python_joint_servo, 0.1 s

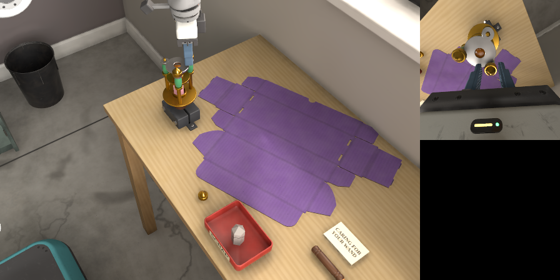R joints 0 47 67 0 66 -149, 734 -1 202, 1 0 -100, 51 86 0, 31. Torso joints 482. Camera 292 -730 926, 36 51 -78, 82 -58 -1
arm.servo_j([0.001, 0.818, 1.161, -0.004, 1.155, -2.602])
arm.gripper.move(0.031)
torso.move(0.482)

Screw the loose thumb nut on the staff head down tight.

arm.servo_j([0.001, 0.819, 1.160, -0.003, 1.154, -2.716])
arm.gripper.move(0.016)
